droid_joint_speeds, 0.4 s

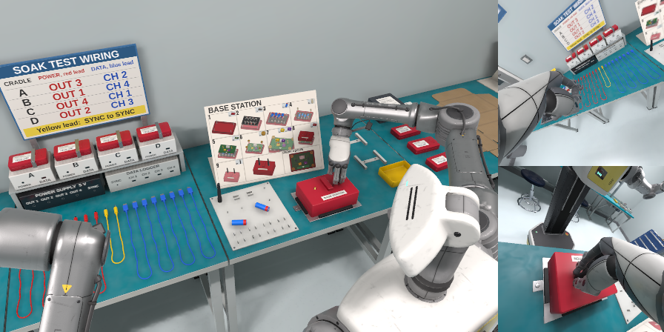R joints 77 69 -77 87 133 -89 -102, 582 -342 82, 1 1 -100, -67 74 0, 6, tips 16 38 134, 26 58 135, 7 61 135, -11 47 60. L joints 6 92 43 119 96 -100 32, 439 512 389, 0 0 -100, -100 0 0, 0, tips 27 -85 103, 30 -114 134, 6 -44 70, -11 -41 63. Torso joints 625. Base. Camera -113 455 998, 65 -40 -65, -54 -84 -1

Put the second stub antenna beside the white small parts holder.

[0.23, -0.31, -0.28, 0.05, -0.42, -0.65, -1.36, 1.00, 0.000, 0.000, 0.000, 0.000, 0.000, 0.000, 0.000, 0.000, 0.000, 0.000, 0.000, 0.000, 0.00, 0.00, 0.01, 0.00, 0.00, -0.01, 0.00, 1.00, 0.000, 0.000, 0.000, 0.000, 0.000, 0.000, 0.000, 0.000, 0.000, 0.000, 0.000, 0.000, -0.002, 0.000, 0.000, 0.000]
